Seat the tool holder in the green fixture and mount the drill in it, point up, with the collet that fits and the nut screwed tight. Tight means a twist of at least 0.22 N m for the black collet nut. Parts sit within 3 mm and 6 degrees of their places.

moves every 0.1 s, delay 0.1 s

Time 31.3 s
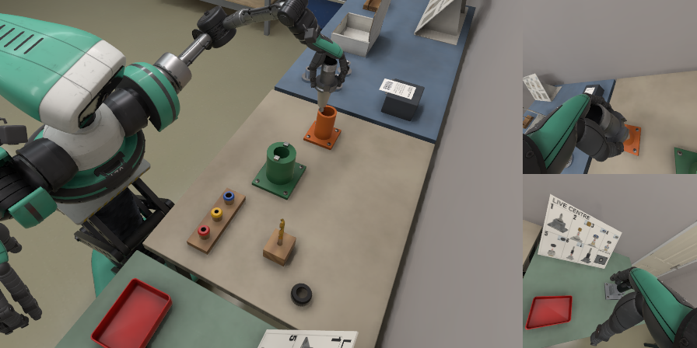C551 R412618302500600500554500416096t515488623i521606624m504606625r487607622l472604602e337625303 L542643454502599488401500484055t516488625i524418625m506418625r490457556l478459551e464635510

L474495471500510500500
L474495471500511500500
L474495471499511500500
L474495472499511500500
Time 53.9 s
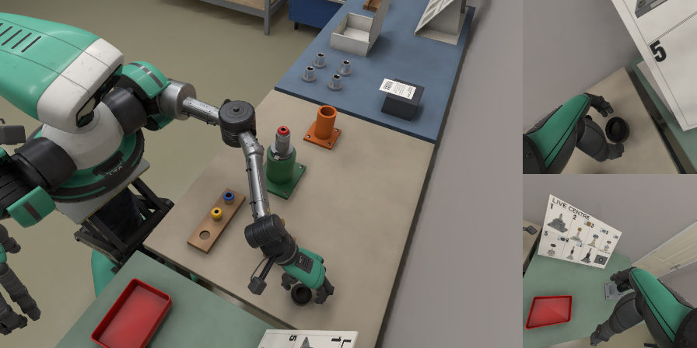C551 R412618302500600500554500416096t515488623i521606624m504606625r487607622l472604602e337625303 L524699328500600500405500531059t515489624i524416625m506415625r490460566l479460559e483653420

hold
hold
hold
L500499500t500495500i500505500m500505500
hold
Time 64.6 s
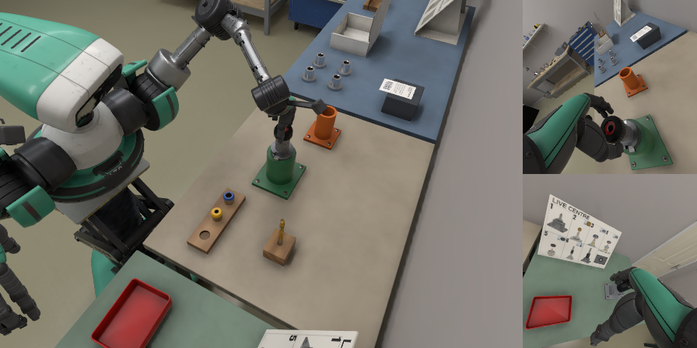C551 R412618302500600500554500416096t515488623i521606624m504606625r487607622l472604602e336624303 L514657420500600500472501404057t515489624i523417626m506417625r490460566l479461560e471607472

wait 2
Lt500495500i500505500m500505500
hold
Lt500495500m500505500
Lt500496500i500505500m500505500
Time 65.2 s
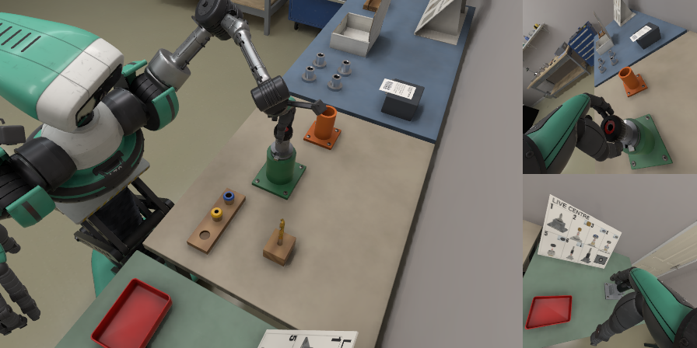C551 R412618302500600500554500416096t515488623i521606624m504606625r487607622l472604602e336624303 L513657420500600500472501404050t515486624i523420626m506420625r490460566l479461560e471607472

Lt500501500i500505500m500505500
Li500506500m500501500
Lt500497500i500502500m500501500
Lt501488499i500505499m500505499r500500499l500500498
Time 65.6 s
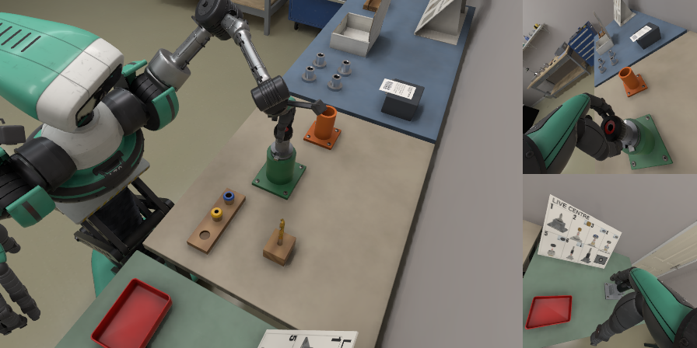C551 R412618302500600500554500416096t515488623i521606624m504606625r487607622l472604602e336624303 L513657420500600500472501404046t515486624i524425626m506424625r490460566l479461560e471607472

Lt501480497i499509498m500509498r500500497l501500497
Lt502478496i499511498m500510497
L500500500500510501500t501478496i499513498m500512497r500500497l501499497e502506509
L500501500499531501500r500500497e509522527
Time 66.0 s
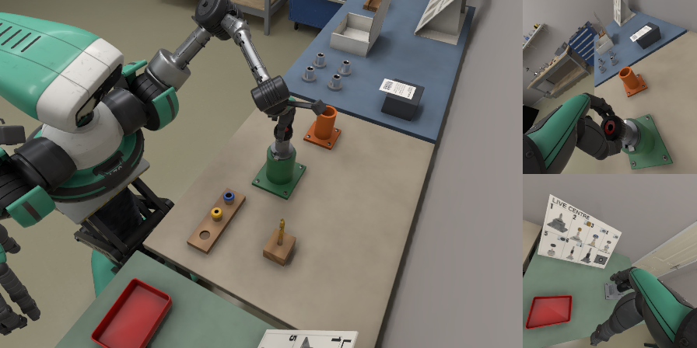C551 R412618302500600500554500416096t515488623i521606624m504606625r487607622l472604602e336624303 L513657420500600500472501404043t515483624i524425626m506425625r490460563l479461557e471607472

L500501500499548500500l500500498e514538541
L500501500499554500500i498513497r500500497l500500498e513547544
L500501500499554500500e508549542
L500501499500554500500t501478495r500499497l500499498e502549540
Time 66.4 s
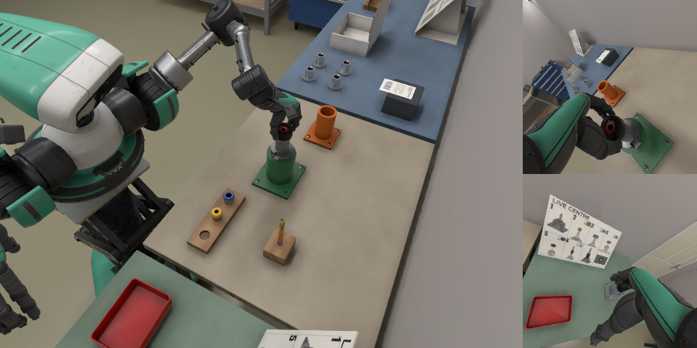C551 R412618302500600500554500416096t515488623i521606624m504606625r487607622l472604602e336624303 L514657420500600500422500438042t515483625i524426626m506425625r490460560l479460554e475621486

L500501500500555500500
L500501501499554500500
L500501501499554500500i499511498r499499499l500499498
L500501501499554500500
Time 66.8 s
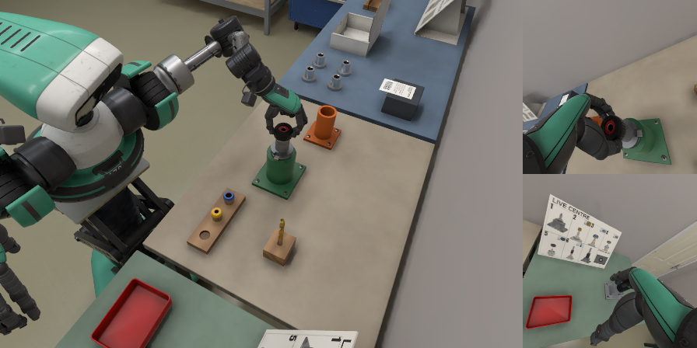C551 R412618302500600500554500416096t515488623i521606624m504606625r487607622l472604602e336624303 L514657420500600500401500514042t515483624i524426625m506426625r491459558l479459552e474639502

L500501501499554501500
L500501501499554501500m500510497r500499499
L500501501499554501500
L499500501499554501500
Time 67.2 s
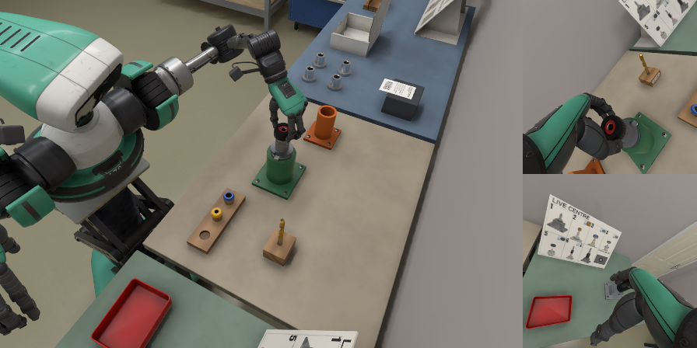C551 R412618302500600500554500416096t515488623i521606624m504606625r487607622l472604602e336624303 L514657420500600501442500581042t516483624i524426626m506425625r490458557l478458551e470648508

L499500501500554501500
L500500500500554501500
L499500500499554501500e518481472
L499500500499554501500
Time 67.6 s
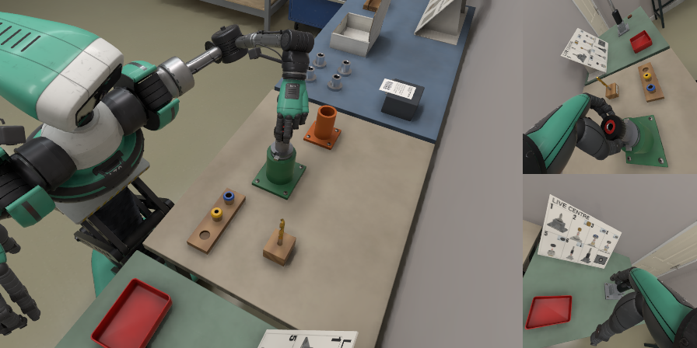C551 R412618302500600500554500416096t515488623i521606624m504606625r487607622l472604602e336624303 L513657420500600501519499598042t516483624i524426626m506425625r490458556l478458551e475644502

L500500500500544501500
L500500500500523501500
hold
hold
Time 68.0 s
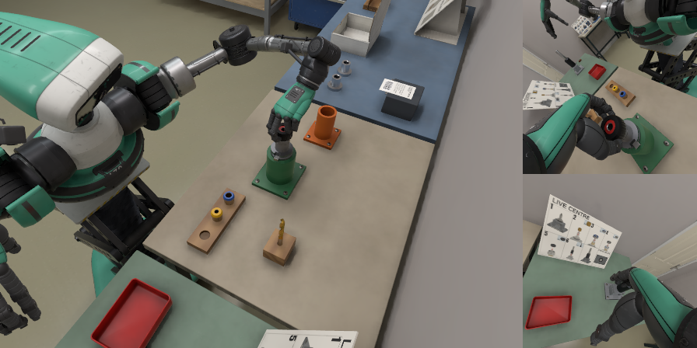C551 R412618301500600500554500416096t515488623i521606624m504606625r487607622l472604602e336624303 L513657420500600500572501570042t516483624i524426626m506425625r490458556l478458551e481639491

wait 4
L500500501
hold
hold
Lt500488498i499507499m500506499
Lt500499500i500501500m500501500
L500500500500499499500t500501500i500499500m500499500
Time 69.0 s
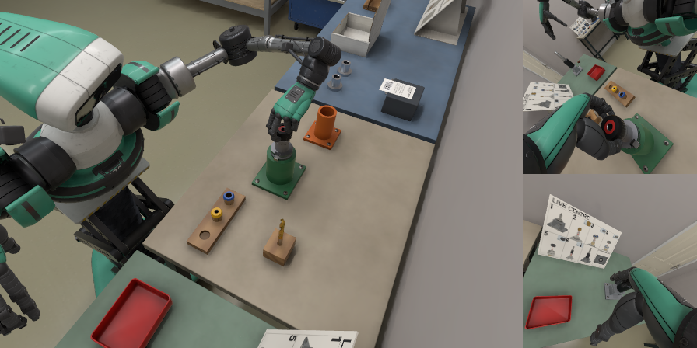C551 R412618302500600500554500416096t515488623i521606624m504606625r487607622l472604602e336624303 L513657420499600500572501570043t515483624i524425626m506425625r490458556l478458551e481639491

L500500500500495499500t500501500i500498500m500498500
L500500501501477500500t500501500i500498500m500498500
L500500501501459500500t500502500i500498500m500498500e483509529
L500499501500450500500t500506500i500493500m500494500r500502502l500501501
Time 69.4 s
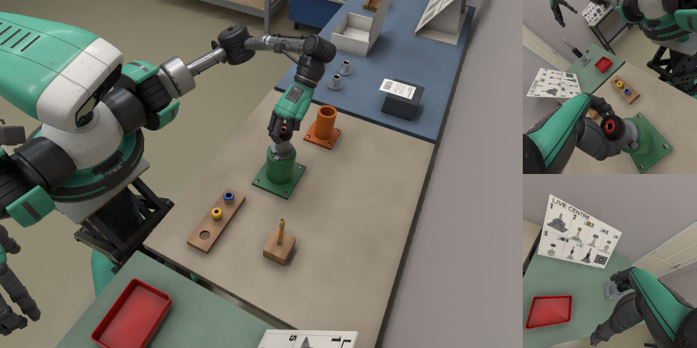C551 R412618301500600500554500416096t515488623i521606624m504606625r487607622l472604602e336624303 L513658421500600501553499585048t515485624i524422626m506422625r490458556l478458551e480640494

L499499501499447499500t500504500i499493500r500502506l500502505
L500499500499446499500i500496500m500497500l500501504
L501499500500446499500l501502504
L501499500500447499500r500500502l501501504
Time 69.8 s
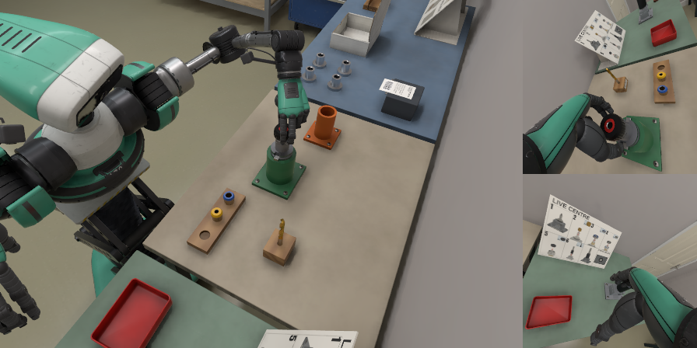C551 R412618302500600500554500416096t515488623i521606624m504606625r487607622l472604602e337624303 L514658421499600501476499597058t515489624i524416626m506417625r490460562l478460555e472647506

L500499499500447499500r500500502l501501504
L499499499500446499500m501500500r500500502
L500500499500446500500r500500502
L500500499501446500500r500500502
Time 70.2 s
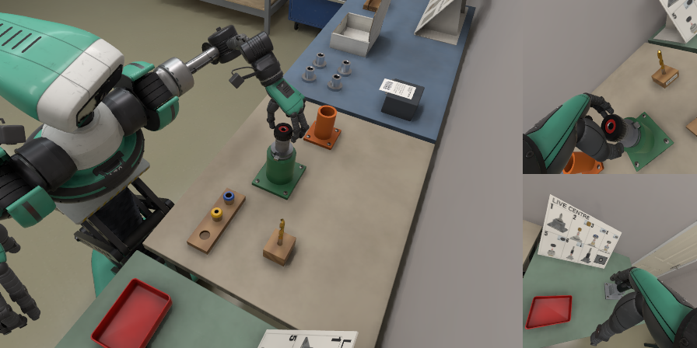C551 R412618302500600500554500416096t515488623i521606624m504606625r487607622l472604602e336624303 L514657421500600499413500550058t515490624i524417626m506417625r490460564l479461559e471647507

L499500499501446500500e516470471
L499499499501446499500e514465467
L499499500502447500500e511462463
L499500500502451501500e501453464
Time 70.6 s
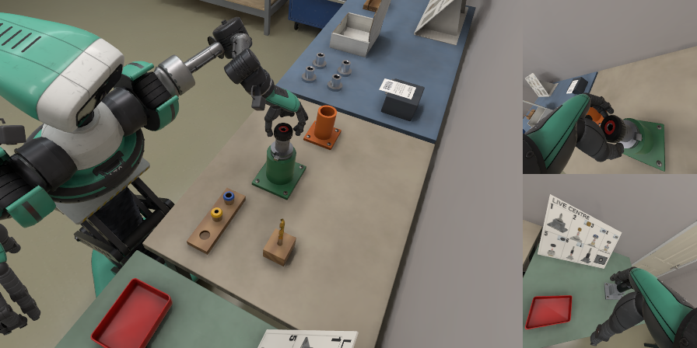C551 R412618302500600500554500416096t515488623i521606624m504606625r487607622l472604602e336624303 L514657420500600498404500471058t515490624i524417626m507417625r490460566l479461559e477636497

L500499500502456500500e491448467
L500498501502455500500e485448464
L499499502501450500500e483453458
L500498501501457499500e486466463
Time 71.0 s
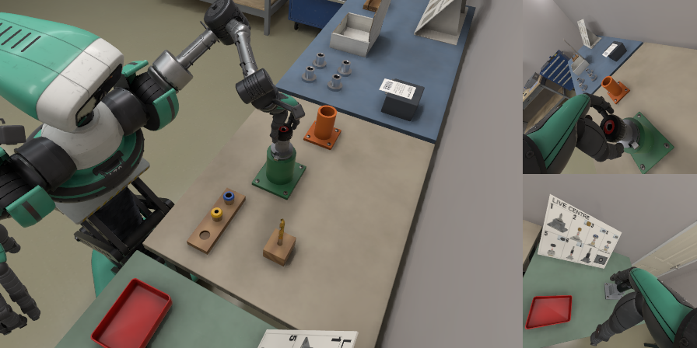C551 R412618302500600500554500416096t515488623i521606624m504606625r487607622l472604602e336624303 L513658420500600500446499416058t515490624i524417626m507417625r490460566l479461559e474616481

L501498500501478499500
hold
hold
hold
